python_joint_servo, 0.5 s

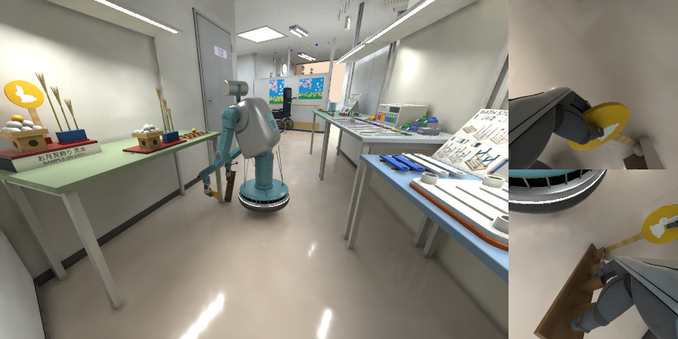R joints 39 10 -65 66 4 -66 -35, 417 -138 258, 19 -70 -69, 0 70 -71, 75, tips 15 2 125, 21 93 127, 3 91 127. L joints 35 7 -17 48 19 -61 102, 452 186 217, -3 -68 -73, 17 -73 67, 4, tips 15 -38 125, 21 -56 125, 3 -57 125. Torso joints 17. Base. Camera -451 1457 1036, 33 -87 -37, -94 -34 -1
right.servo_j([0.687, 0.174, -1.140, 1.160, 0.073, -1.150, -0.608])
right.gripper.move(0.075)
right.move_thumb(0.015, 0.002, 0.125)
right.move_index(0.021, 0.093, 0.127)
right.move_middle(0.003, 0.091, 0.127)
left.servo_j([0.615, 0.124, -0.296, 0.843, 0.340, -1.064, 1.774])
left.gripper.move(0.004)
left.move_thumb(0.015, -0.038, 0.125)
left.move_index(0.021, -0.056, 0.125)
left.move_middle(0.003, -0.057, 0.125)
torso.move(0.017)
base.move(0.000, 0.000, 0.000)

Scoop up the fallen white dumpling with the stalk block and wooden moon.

right.servo_j([0.679, 0.179, -1.137, 1.155, 0.078, -1.114, -0.609])
right.gripper.move(0.060)
right.move_thumb(0.016, 0.030, 0.124)
right.move_index(0.019, 0.079, 0.127)
right.move_middle(0.005, 0.075, 0.125)
left.servo_j([0.579, 0.141, -0.289, 0.900, 0.362, -1.060, 1.743])
left.gripper.move(0.000)
left.move_thumb(0.014, -0.058, 0.117)
left.move_index(0.020, -0.044, 0.120)
left.move_middle(0.004, -0.049, 0.122)
